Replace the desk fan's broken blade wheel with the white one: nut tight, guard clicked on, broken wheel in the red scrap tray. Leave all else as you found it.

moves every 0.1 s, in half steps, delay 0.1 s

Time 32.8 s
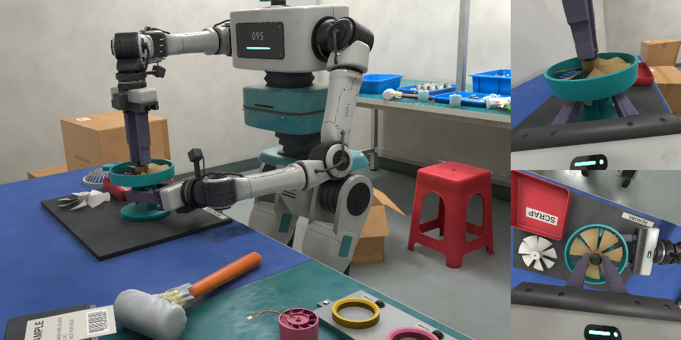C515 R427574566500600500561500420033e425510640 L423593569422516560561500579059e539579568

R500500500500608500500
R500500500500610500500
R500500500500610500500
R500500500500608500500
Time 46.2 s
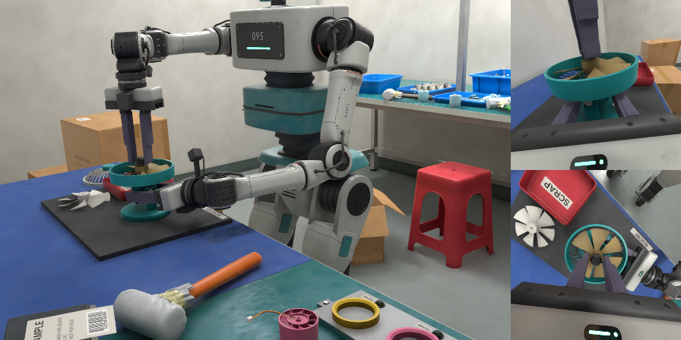C515 R427573566500600501591500458033e426510640 L423593569422516560561500579059e539580568

R500500500498606500500
R500502500500608500500
R500502500500610500500e500508498
R500500500500610500500
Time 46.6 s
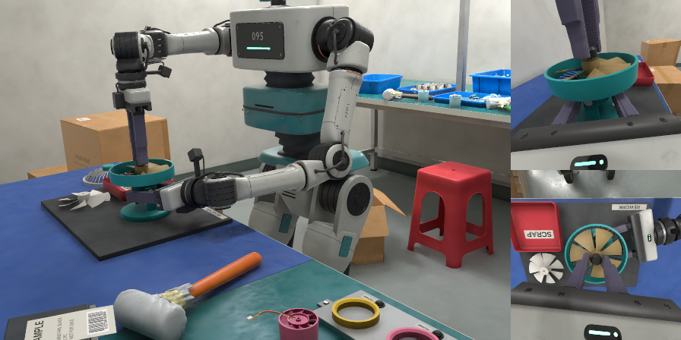C515 R427573566500600500543500410033e425510640 L423593569422516560561500579059e539580568

R500500500500608500500
R500500500500608500500
R500500500500610500500
R500500498500610502500
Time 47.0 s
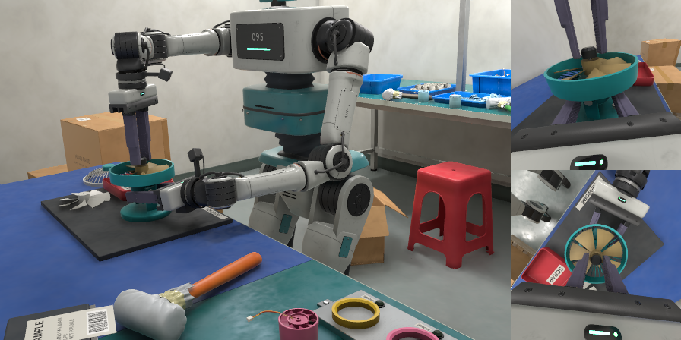C515 R427574566500600500453500412033e425511640 L423593569422516560561500579059e539580568

R500500498500608502500
R500500500500608500500
R498500500500610500500
R500502500500610500500
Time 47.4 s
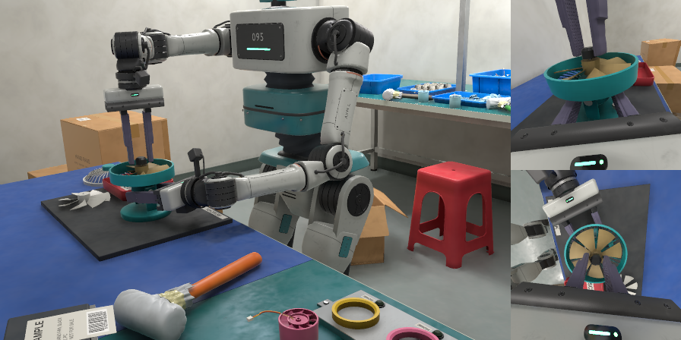C515 R427573566500600500403500476033e426511640 L423593569422516560561500579059e539580568

R502500500500608500500
R500500500500608500500e500510502
R500500500500608502500
R500502500500608502500
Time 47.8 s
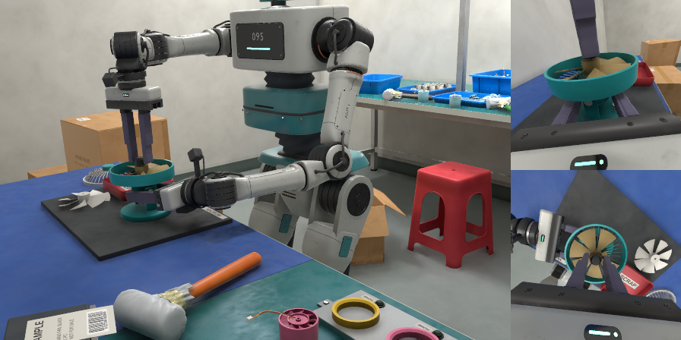C515 R427573566501600500417500556033e426512640 L423593569422516560561500579059e539580568

R500502498500610502500
R498500498500610500500
R500500500500608500500
R500500500500608500500
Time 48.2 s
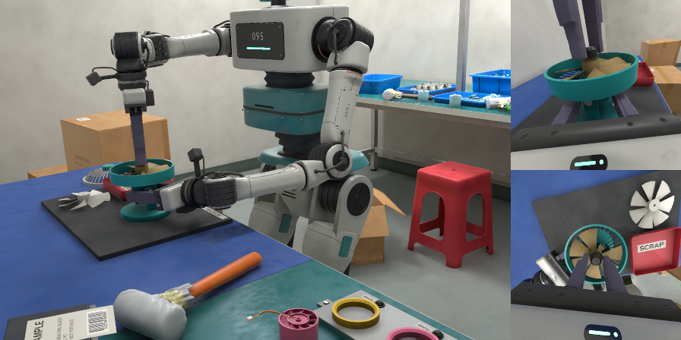C515 R427573566500600500486500599033e426513640 L423593569422516560561500579059e539580568

R500500500500610500500
R498500500500602502500
R500500500500562502500
R502500500500522500500
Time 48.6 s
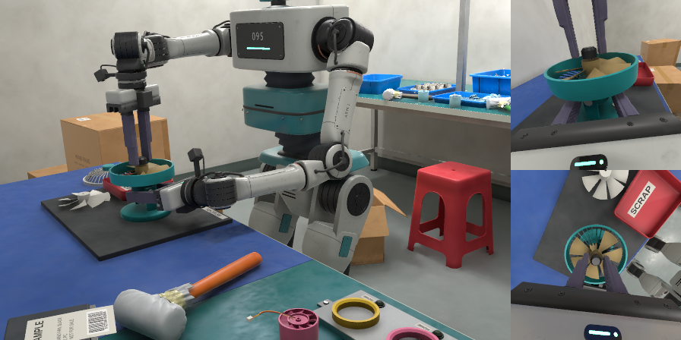C515 R427573566500600500553500585033e426514640 L423593569422516560561500579059e539580568

hold
R498502500500500500467
hold
hold
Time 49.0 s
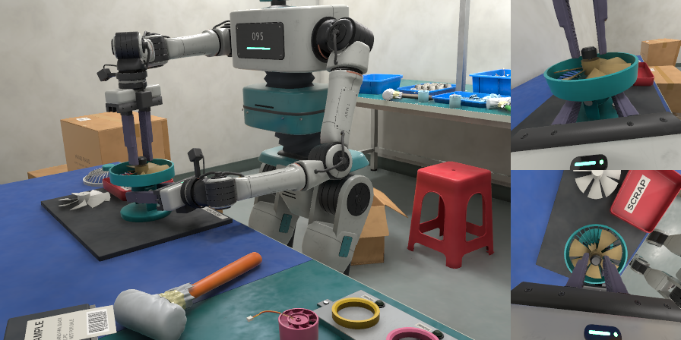C515 R427574566500600500562500579033e426514640 L423593569422516560561500579059e539580568

hold
hold
hold
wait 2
R500500500500492500500
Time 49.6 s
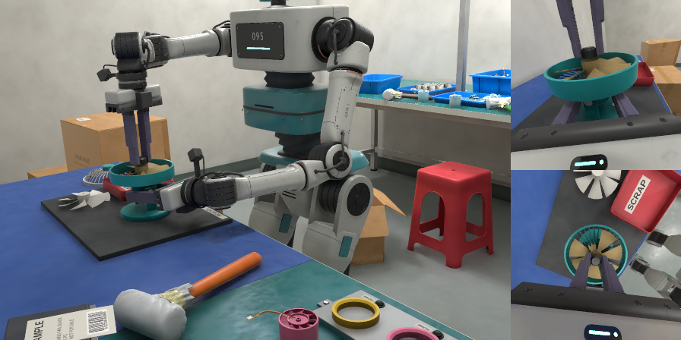C515 R427574566500600500561500579024e426514640 L423593569422516560561500579059e539580568

R500500500500452500500
R500500500500412498500
R500500500500396498500
R500500500500392500500
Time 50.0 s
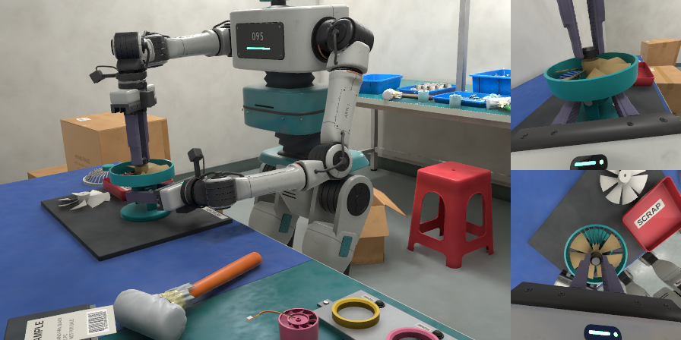C515 R427574566500600500530500595024e425513640 L423593569422516560561500579059e539580568

R500500500500390500500
R500500500502390500500
R500500500502390500500
R500500500500392500500
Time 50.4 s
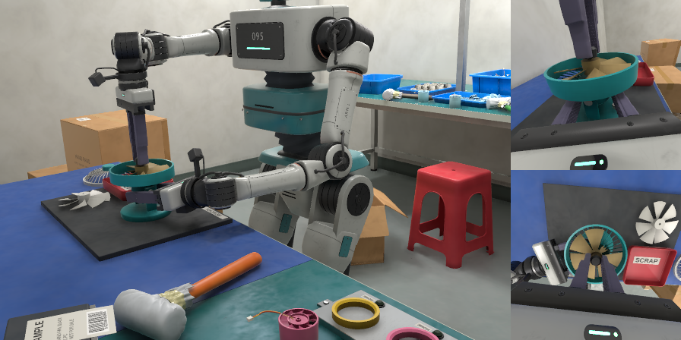C515 R427574566500600500441500581024e426512640 L423593569422516560561500579059e539580568

R500500500502392500500
R500500500502390500500
R500500500500390500500
R500500500500392500500
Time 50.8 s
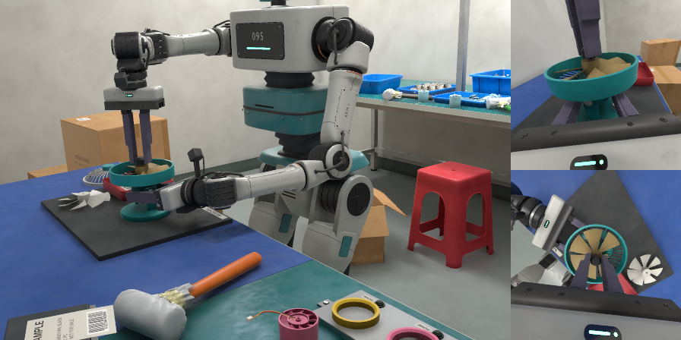C515 R427574566500600500401500511024e426512640 L423593569422516560561500579059e539580568

R498500500502392500500
R498500500502390500500
R498500500500390500500
R498500500500392500500
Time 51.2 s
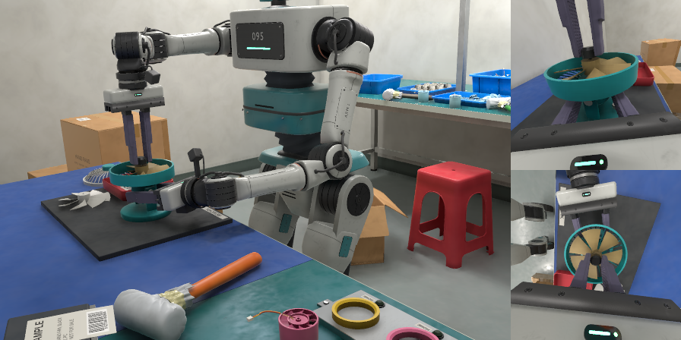C515 R427574566500600500425500433024e426511640 L423593569422516560561500579059e539580568

R498500500502392500500
R498500500502390500500
R498500500500390500500
R498500500502392500500
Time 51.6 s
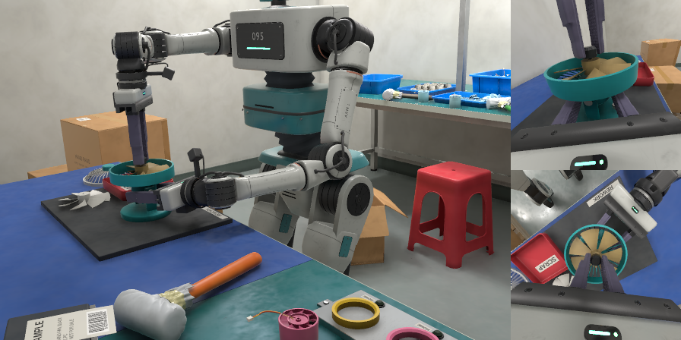C515 R427573566500600500489500401024e425511641 L423593569422516560561500579059e539580568

R498500500502392500500
R498500500502390500500
R498500500502390500500
R498498500500400500500
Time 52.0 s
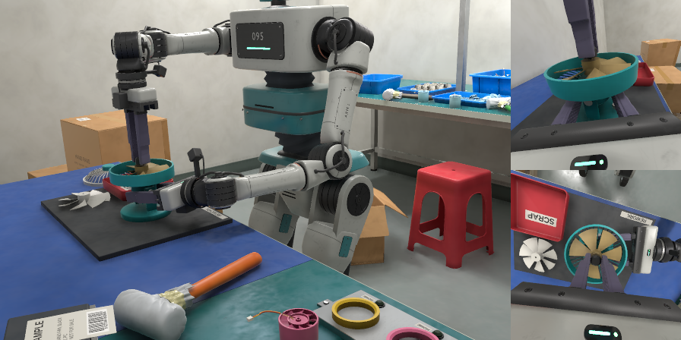C515 R427573566500600500574500432024e425510641 L423593569422516560561499579059e539580568

R500494500500438500500
R500488500500478500500
hold
hold
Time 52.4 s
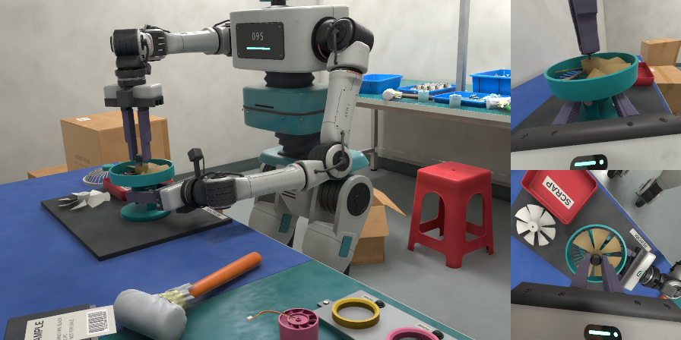C515 R427572566500600500594500465024e425509641 L423593569422516560561500579059e539580568

hold
hold
R503484506500520500500
R509472519500540500500
R519478543500556500500e469500534
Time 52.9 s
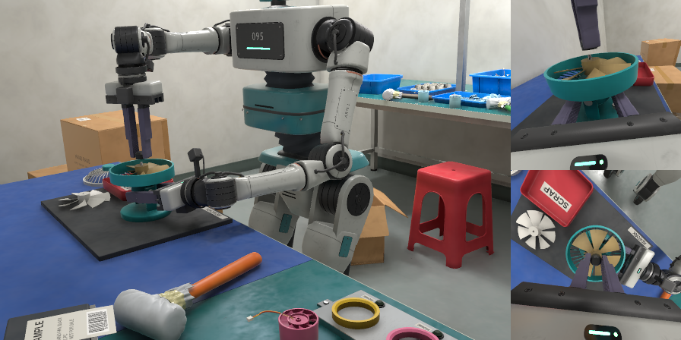C515 R427569567500600500589500455024e425508641 L423593569422516560561500579059e539580568

R531494566502566500500
R537500575502568500500
R537502575502570498500
R534512567502570498500
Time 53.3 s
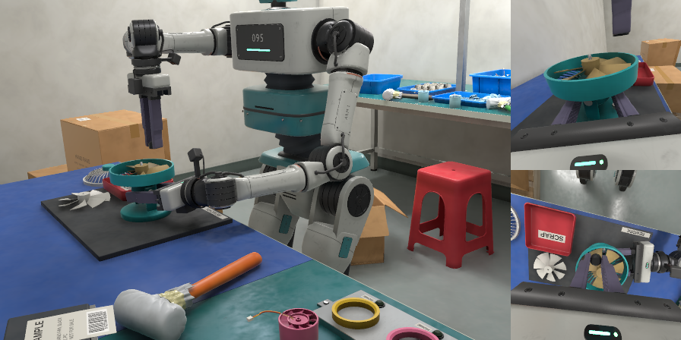C515 R433567579499600499563500422024e417509652 L423593569422516560561500579059e539581568

R528524558502570498500
R519542541502570500500
R512558524502570500500
R506572511502570500500
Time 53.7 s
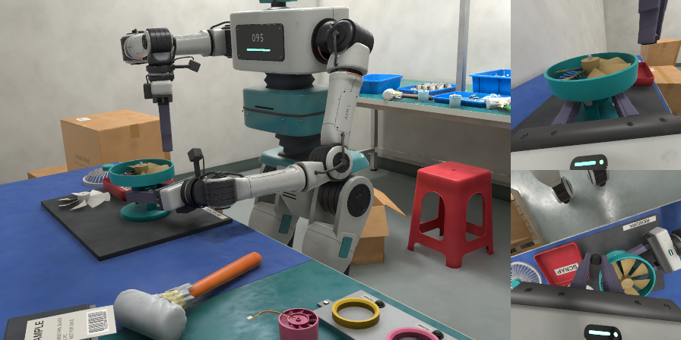C515 R439574592499600500507500400024e412512661 L423593569422516560561500579059e539581568

R501582504500570500500
R500584500498570500500
R500582500498570500500
R500572500500562500500
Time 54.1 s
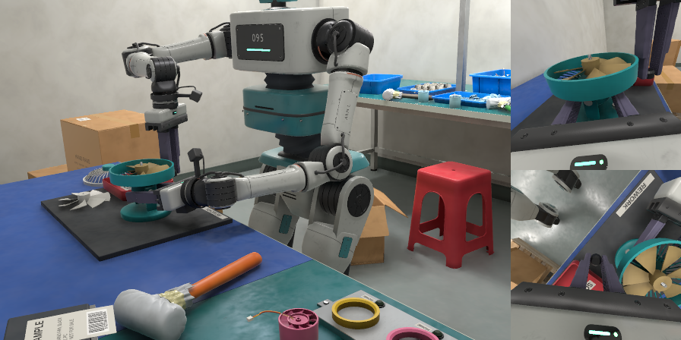C515 R440592593500600500455500411024e412521662 L423593569422516560561500579059e539581568

R500560498500548500500
R500544500498528500500
R500528500498512500516
R498512500
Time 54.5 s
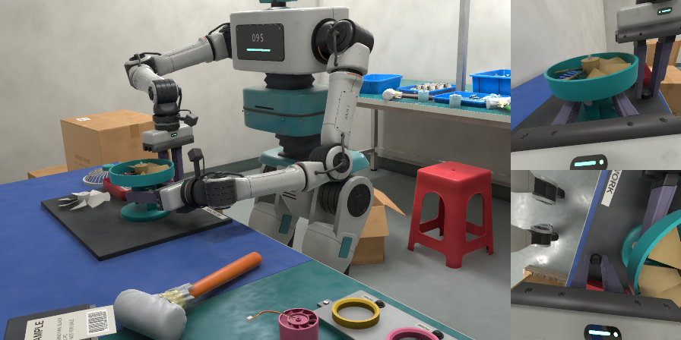C515 R440604593500600500430500429024e413529662 L423593569422516560561500579059e539581568

hold
R500500500
hold
hold
hold
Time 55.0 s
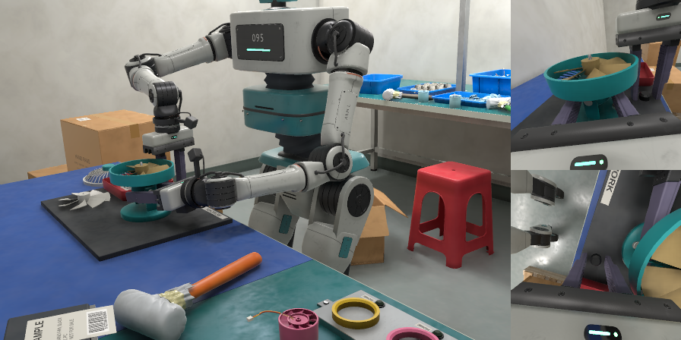C515 R440605593500600500430500429040e413530662 L423593569422516560561500579059e539581568

hold
R500474498494512501500
R499448496488526502500
R499424494484538501500
R499412494482544501503
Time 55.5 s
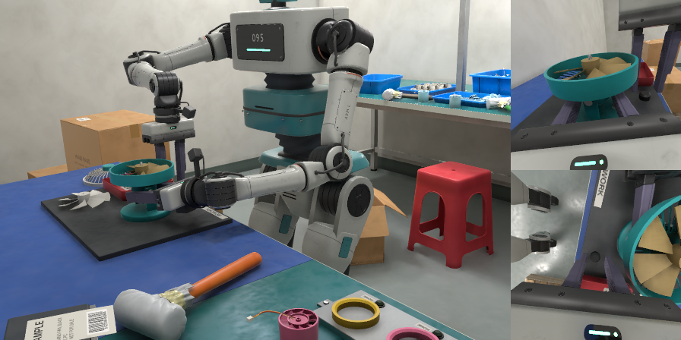C515 R440597592499600494421495439040e412528665 L423593569422516560561500579059e539581568

R497404492480548501500e489472520
R496406490480548501504
R491414481478550500500
R482426466475554498500
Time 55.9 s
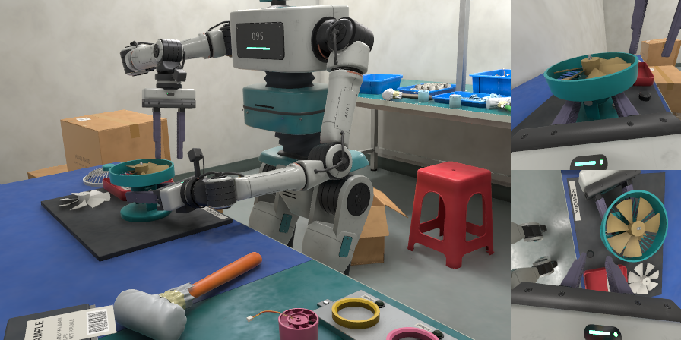C515 R439576590493598479405487473044e409521669 L423593569422516560561500579059e539580568

R470450440475554494500
R462478417474550492500
R459494410474546492500
R459500414474542492500
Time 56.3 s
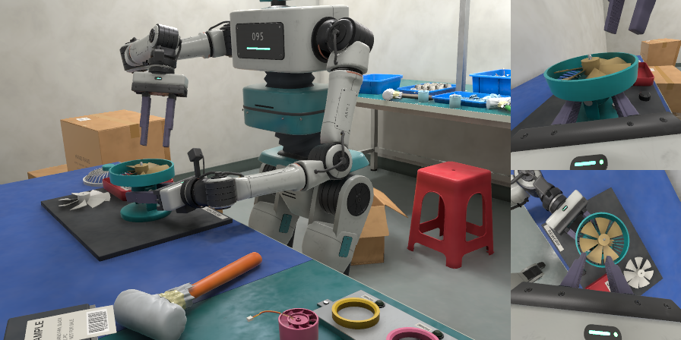C515 R432567576486593465402491515044e409519667 L423593569422516560561500579059e539580568

R469510438477534494500
R482520464483526495500
R493516483489514498500
hold
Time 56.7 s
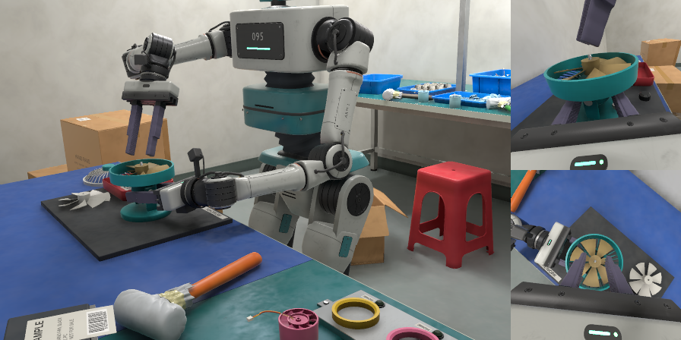C515 R426569564481588456408500539044e412523663 L423593569422516560561500579059e539580568

R500502500
hold
hold
hold
R500514500
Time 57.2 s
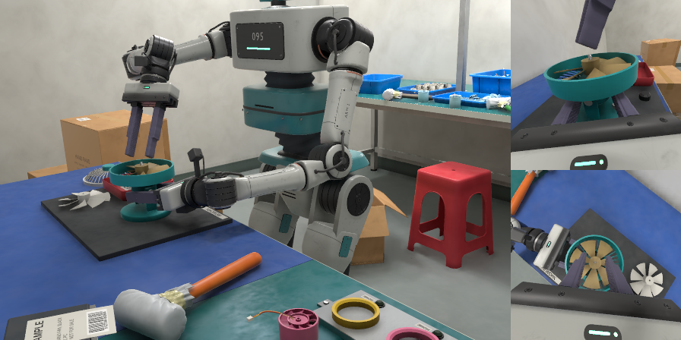C515 R426569564481587455408500539044e412524663 L423593569422516560561500579059e539580568

R500526500
R498530502
R498526502
R500516500
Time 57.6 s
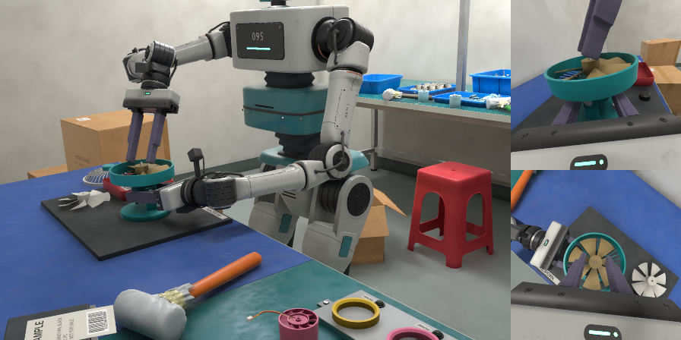C515 R426574564481587455408500539044e412526664 L423593569422516560561500579059e539580568

hold
hold
R500500500502500500460
R500500500502500500460
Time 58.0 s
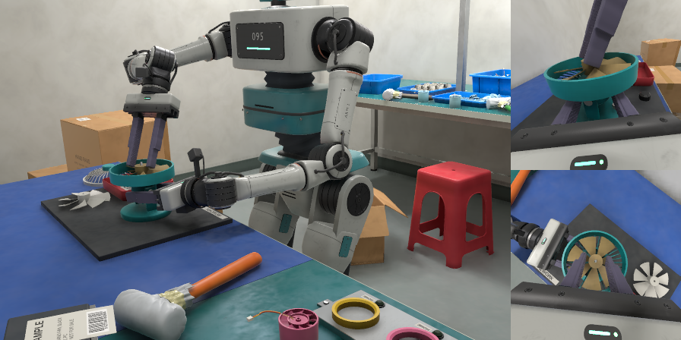C515 R426576564481587455408500539044e412527664 L423593569422516560561500579059e539580568

R500500500500500500460
hold
hold
R498500500500500500490
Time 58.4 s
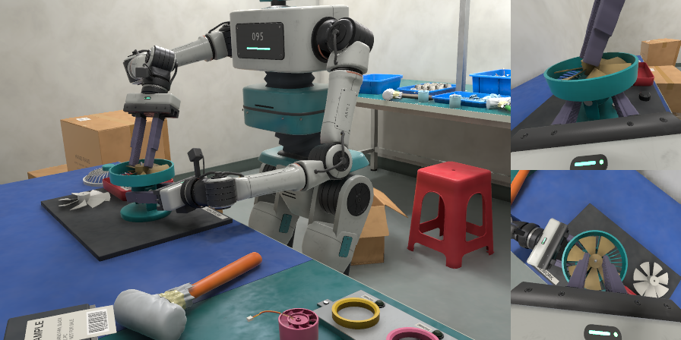C515 R426576564481587455408500539030e412527664 L423593569422516560561500579059e539580568

R498500500500500500490
R500500498500500500490
hold
R500500500
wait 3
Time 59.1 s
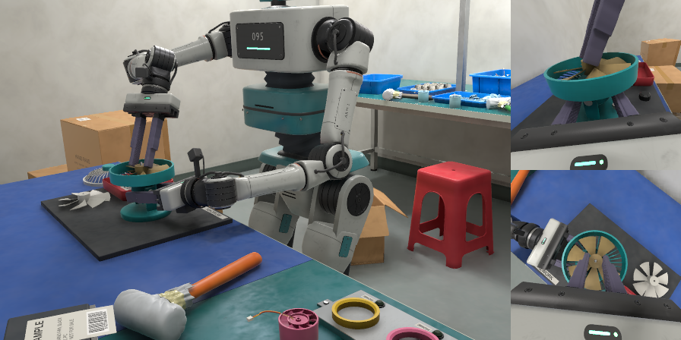C515 R426576564481587455408500539030e412527664 L423593569422516560561500579059e539580568

R500486500
R500470500500502500500
R498454500500504500500
R497448509500506500500
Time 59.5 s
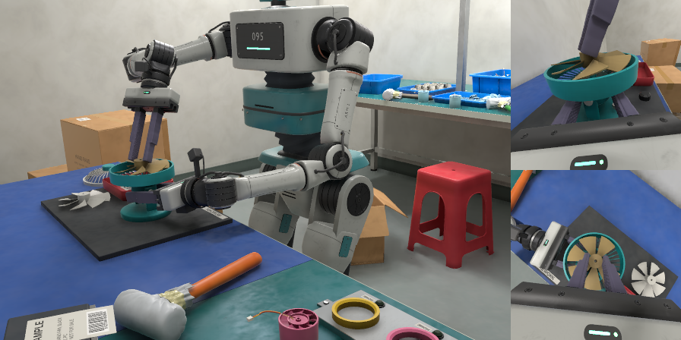C515 R426571565480587456408500540030e412525663 L423593569422516560561500579059e539580568

R487456543500510500500
R475472579502514498500
R467488597502514498500
R468500601502512500500
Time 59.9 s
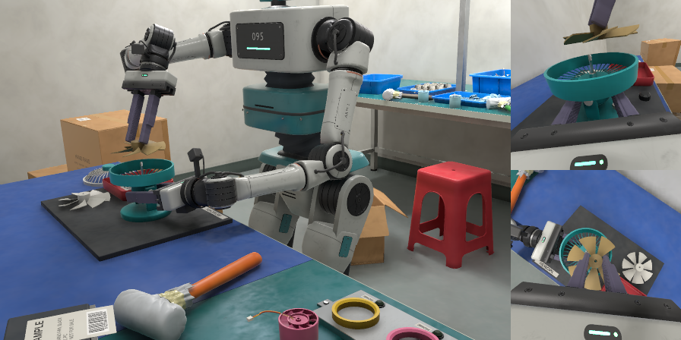C515 R422563576477587457412500547030e409521670 L423593569422516560561500579059e539580568

R470512602502514500500
R470524600502514500500
R470546590502514500500
R475566579502514500500
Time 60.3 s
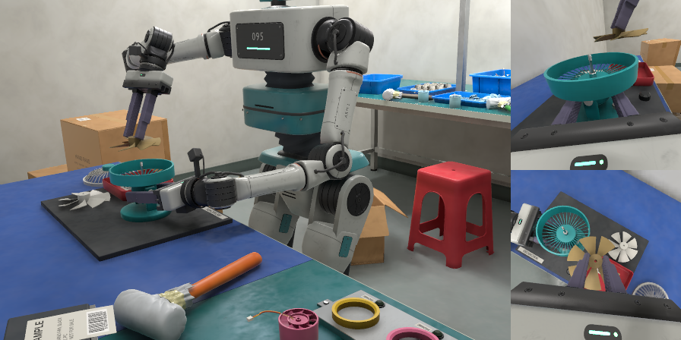C515 R416566598473587460417500556030e405523690 L423593569422516560561500579059e539580568

R481580566500514500500
R485584553500514500500e512526561
R488574536500510500500
R493554521500506500500
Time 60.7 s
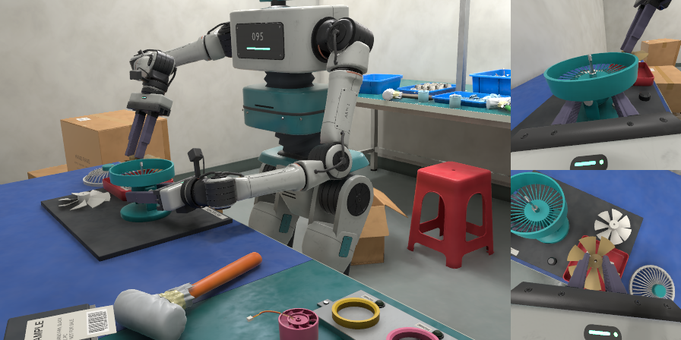C515 R411583612469587463423500564030e407529707 L423593569422516560561500579059e539580568

R498530511502504500500
hold
R500500500500500500500
hold
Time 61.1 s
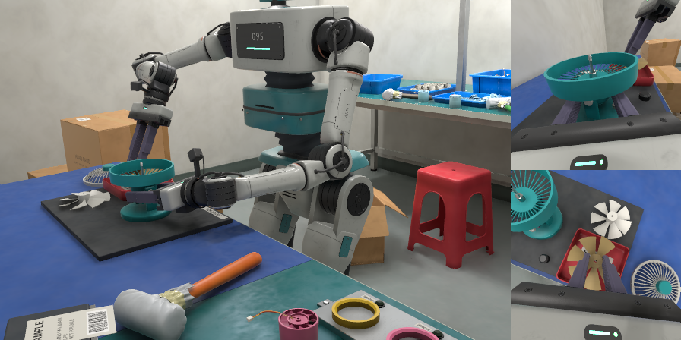C515 R411589614468588464425500566030e408532709 L423593569422516560561500579059e539580568

R500504498
R500518498
R500532498
R498538498
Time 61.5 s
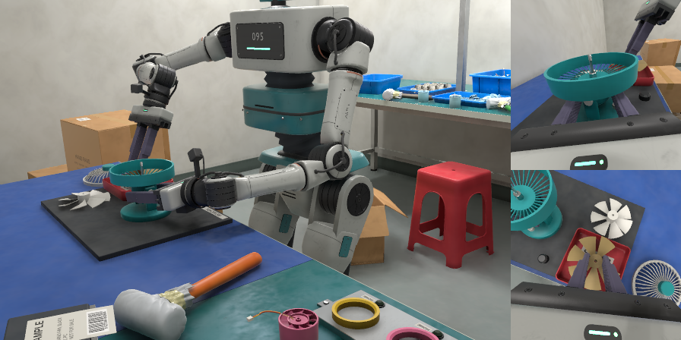C515 R411591614468588464425500566030e409532709 L423593569422516560561500579059e539580568

R500534500
R500526500
R500518500500500500516
R500512500500500500500
